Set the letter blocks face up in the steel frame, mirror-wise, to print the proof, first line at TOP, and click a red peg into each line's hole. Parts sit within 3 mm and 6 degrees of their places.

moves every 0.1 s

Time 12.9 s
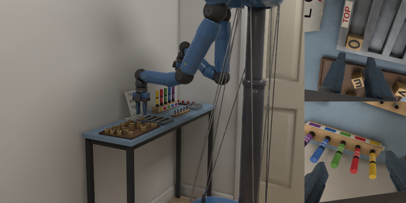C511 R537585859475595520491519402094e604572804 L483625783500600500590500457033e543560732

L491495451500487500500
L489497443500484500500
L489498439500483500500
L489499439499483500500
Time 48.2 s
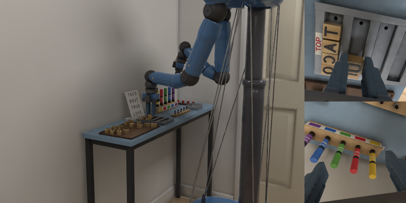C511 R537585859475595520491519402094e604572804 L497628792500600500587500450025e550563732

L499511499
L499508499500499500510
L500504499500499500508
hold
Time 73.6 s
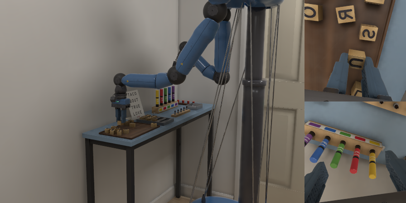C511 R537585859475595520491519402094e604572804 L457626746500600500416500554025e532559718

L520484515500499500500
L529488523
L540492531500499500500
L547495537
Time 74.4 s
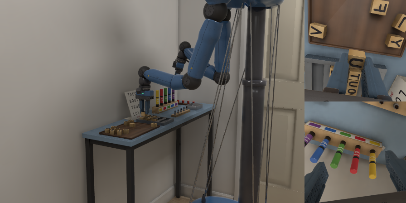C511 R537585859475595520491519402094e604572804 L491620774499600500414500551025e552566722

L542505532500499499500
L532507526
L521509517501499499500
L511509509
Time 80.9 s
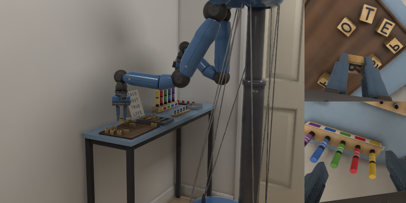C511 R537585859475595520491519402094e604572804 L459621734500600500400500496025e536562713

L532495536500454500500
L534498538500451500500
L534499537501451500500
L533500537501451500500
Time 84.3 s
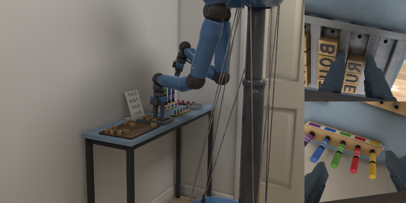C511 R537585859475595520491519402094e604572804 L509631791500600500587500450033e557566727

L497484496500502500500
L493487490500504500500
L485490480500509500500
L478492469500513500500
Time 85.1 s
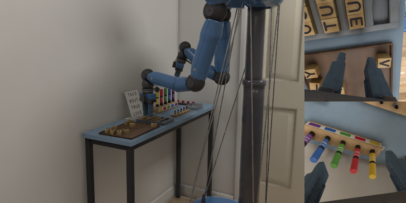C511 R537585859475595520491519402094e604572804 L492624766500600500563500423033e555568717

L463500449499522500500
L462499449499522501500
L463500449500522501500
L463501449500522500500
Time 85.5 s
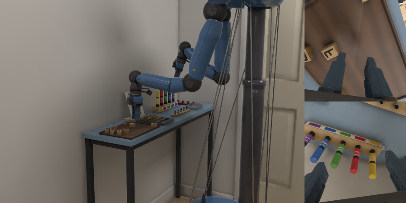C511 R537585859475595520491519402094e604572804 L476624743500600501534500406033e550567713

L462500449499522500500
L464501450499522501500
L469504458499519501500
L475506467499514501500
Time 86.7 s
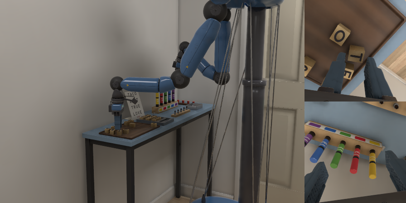C511 R537585859475595520491519402094e604572804 L456628715500600500494500400033e535562707

L500504500
L500508500
L500510500
L501511500
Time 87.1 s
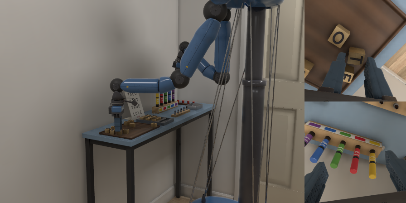C511 R537585859475595520491519402094e604572804 L456631715500600500493500400033e535562707

L501507500
hold
hold
L500500500500500500467
hold
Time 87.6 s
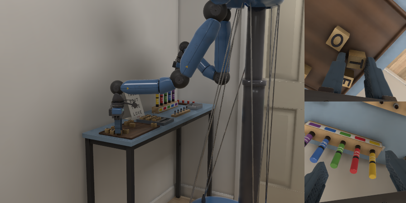C511 R537585859475595520491519402094e604572804 L456633715500600500493500400033e535562707

hold
hold
hold
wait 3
L500489500
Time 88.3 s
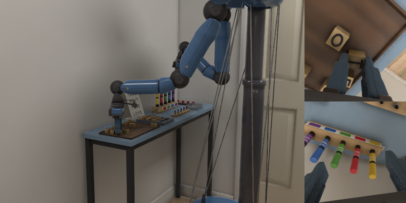C511 R537585859475595520491519402094e604572804 L456633715500600500493500400025e535562707

L500478500
L503477504500503500500
L508481509500507500500
L514485519500514500500
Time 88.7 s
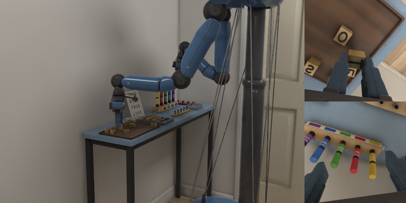C511 R537585859475595520491519402094e604572804 L458624717500600500488500401025e537563707

L520488529500521500500
L527492538500527500500
L532495545500532500500
L535498547500534499500
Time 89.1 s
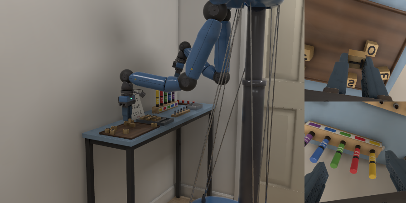C511 R537585859475595520491519402094e604572804 L469620733499600500451500413025e546566711

L534499547500535499500
L534500548500535500500
L534500548500534500500
L533500547501534499500
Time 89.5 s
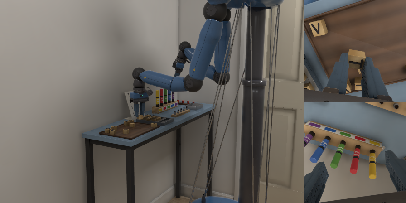C511 R537585859475595520491519402094e604572804 L483620755499600499414499450025e553568715

L534500547501535499500
L534500548500535500500
L534500548500534500500
L534501547501534499500
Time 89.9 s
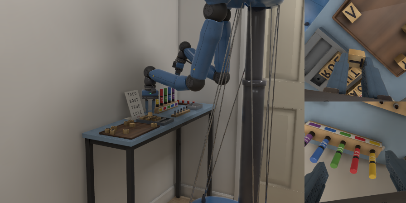C511 R537585859475595520491519402094e604572804 L496620773499600499400499494025e556568721

L532502546501533499500
L527503540501529500500
L522506531500522500500
L514509520500514500500
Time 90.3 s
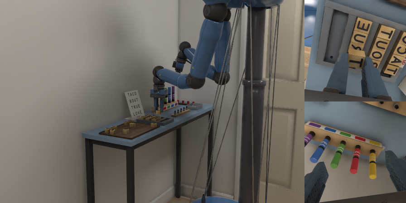C511 R537585859475595520491519402094e604572804 L510622793500600499410500543025e557566728

L508509511501508500500
L503505504
L501502501500501500500
hold
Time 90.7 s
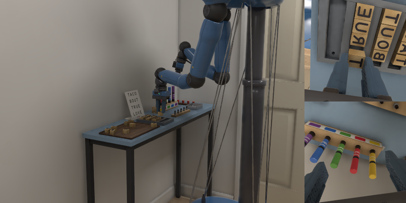C511 R537585859475595520491519402094e604572804 L512625796500600500413500550025e557565730

hold
L500504500500499500500
L500508500
L499511499
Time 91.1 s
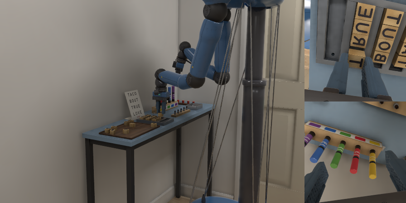C511 R537585859475595520491519402094e604572804 L512626796500600500413500549025e557565730

L499512499
L499511498
L499508499500500500510
L500505499500500500508
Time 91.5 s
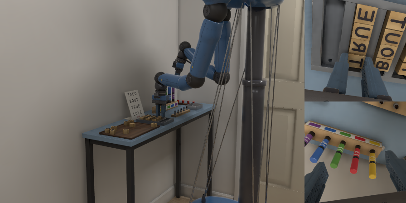C511 R537585859475595520491519402094e604572804 L512631796500600500413500549025e557565730

L500501500
hold
hold
hold
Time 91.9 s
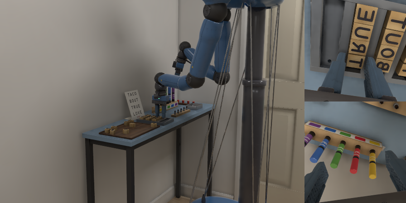C511 R537585859475595520491519402094e604572804 L512632796500600500413500549033e557565730

hold
hold
L500492500
L500485499
L497485496500497500500
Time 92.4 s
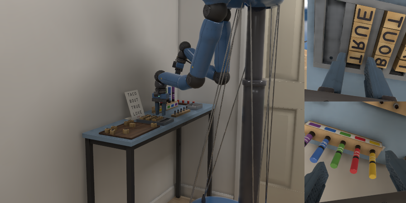C511 R537585859475595520491519402094e604572804 L512628795500600500413500549033e557565730

L492488491500493500500
L485491482500487500500
L477493473500481500500
L469496464500475500500
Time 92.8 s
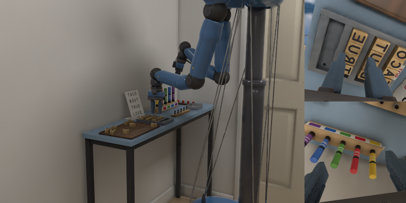C511 R537585859475595520491519402094e604572804 L504624786500600500404500527033e556566726

L464498457500470500500
L462499455500468500500
L462499455500468500500
L462500455500468500500
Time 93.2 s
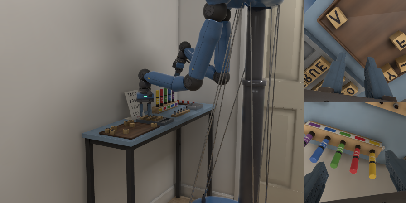C511 R537585859475595520491519402094e604572804 L487624766500600501402500479033e553567720

L462500455499468500500
L461500455499468500500
L461500455499468500500
L461499455500468501500
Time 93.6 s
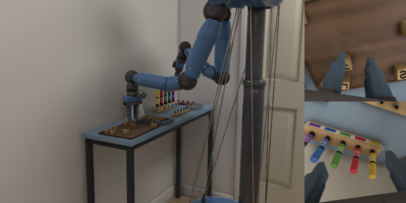C511 R537585859475595520491519402094e604572804 L471624746501600500424501435033e545565716

L462499455500468501500
L462501455499469500500
L463502457499469500500
L468503463500473501500
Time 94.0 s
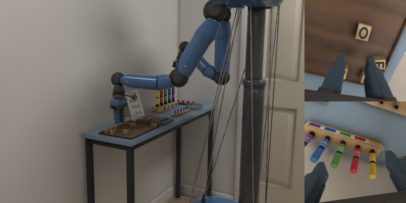C511 R537585859475595520491519402094e604572804 L455624727501600500462500407033e534561711

L475505470500479501500
L484508481499487500500
L491509490499493500500
hold
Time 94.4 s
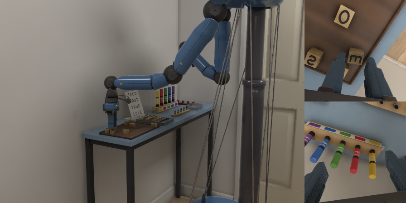C511 R537585859475595520491519402094e604572804 L448628719501600500479500402033e526557709

L500501500
hold
L500500500
L500501500
L500504500
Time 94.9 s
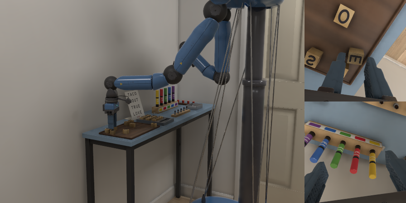C511 R537585859475595520491519402094e604572804 L448628719500600500479500402033e526557709

L501507500
L500510500
L500512500
L500507500
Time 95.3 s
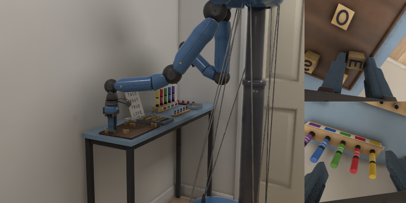C511 R537585859475595520491519402094e604572804 L448633719500600500479500402033e525556709

hold
hold
L501500500500500500467
hold
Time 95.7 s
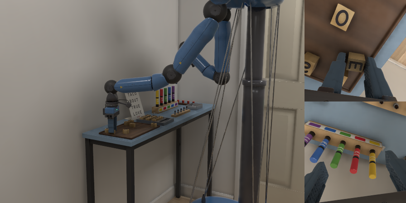C511 R537585859475595520491519402094e604572804 L448633719500600500479500402033e525556709

hold
hold
hold
hold
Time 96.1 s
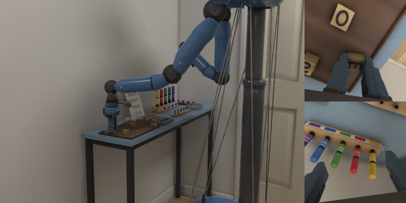C511 R537585859475595520491519402094e604572804 L448633719500600500479500402025e525556709

hold
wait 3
L500489500
L500478500
L504477503500498500500
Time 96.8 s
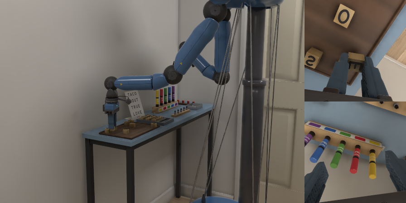C511 R537585859475595520491519402094e604572804 L448628719500600500479500402025e527557709

L510481507500495500500
L518484515500490500500
L527488523500485500500
L536492531500480500500
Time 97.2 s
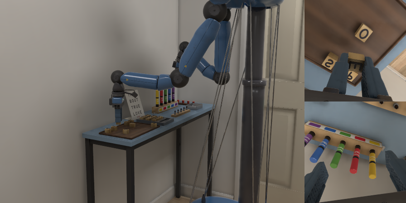C511 R537585859475595520491519402094e604572804 L458621727499600499498499400025e534562710

L542495536501477500500
L544498538501476499500
L545500538500475499500
L545500538500475499500
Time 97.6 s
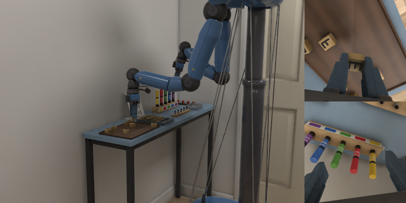C511 R537585859475595520491519402094e604572804 L477620744500600499534499406025e549567713

L544500538501475500500
L544501538501475500500
L545501538501475500500
L545501538500475499500
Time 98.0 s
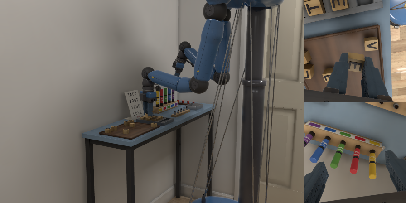C511 R537585859475595520491519402094e604572804 L496620761499600500566500425025e559570713

L543502537500476499500
L537504532501479500500
L529507525501483500500
L518509516501489499500
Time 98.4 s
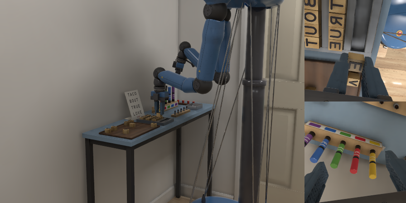C511 R537585859475595520491519402094e604572804 L511622774500600500585500447025e564570714

L510510509500494499500
L504506504
hold
L500500500501500500500
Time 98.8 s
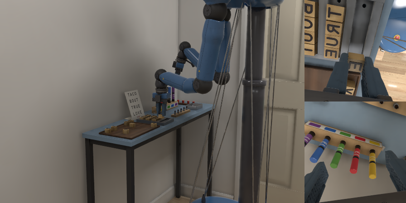C511 R537585859475595520491519402094e604572804 L513625775500600500587500450025e565570715

L500500500
hold
L500501500
L500506500
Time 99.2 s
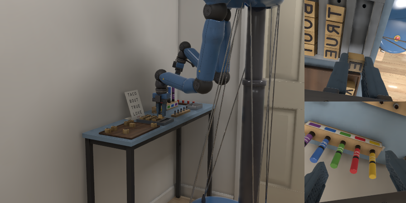C511 R537585859475595520491519402094e604572804 L513625775500600500587500450025e565570715

L500511500
L500513500500499500500
L501513500
L500510499
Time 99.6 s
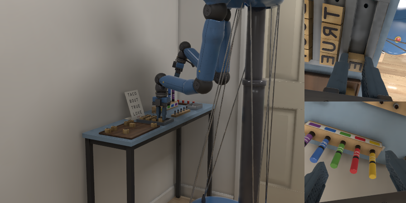C511 R537585859475595520491519402094e604572804 L513631775500600500587500451025e565570715

L499508498500500500510
L499504499500500500508
L500501500
hold
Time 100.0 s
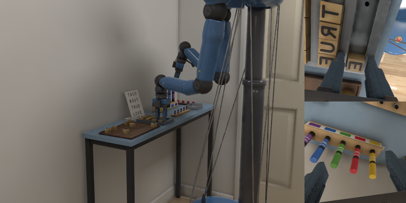C511 R537585859475595520491519402094e604572804 L513633775500600500587500451033e565570714

hold
hold
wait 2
L500492500
L498485496500501500500
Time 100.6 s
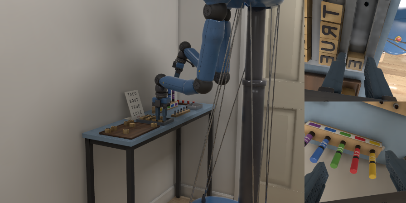C511 R537585859475595520491519402094e604572804 L513631775500600500587500451033e565570714

L487484478500503500500
L476488459500505500500
L474497454500506500500
L477505460500506500500
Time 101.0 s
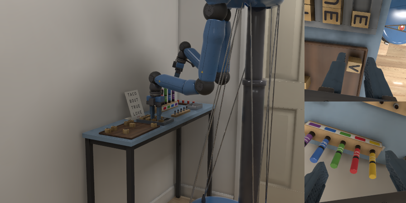C511 R537585859475595520491519402094e604572804 L503627759501600501583500444033e566571710

L487506476
L496503492499501501500
hold
hold
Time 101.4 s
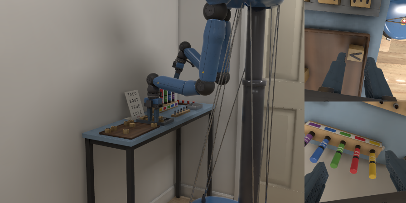C511 R537585859475595520491519402094e604572804 L501628755500600500582500443033e567571708

hold
hold
L500504500
L500508501500499500500
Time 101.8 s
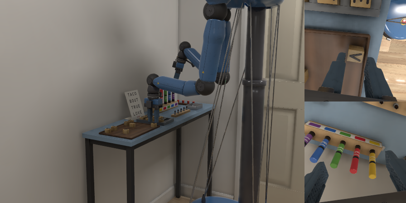C511 R537584859475595520491519402094e604572804 L501629755500600500582500443033e567571708

L500511501
L500511501
L500507500
hold
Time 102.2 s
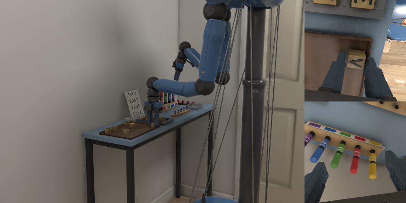C511 R537585859475595520491519402094e604572804 L501633755500600500582500443033e566571709

hold
L500500500500500500467
hold
hold
hold
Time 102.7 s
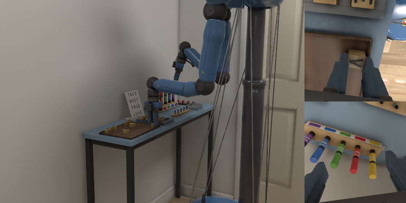C511 R537585859475595520491519402094e604572804 L501633755500600500582500443025e566571709

hold
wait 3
L500489500
L500479500500501500500
L501477501500504500500
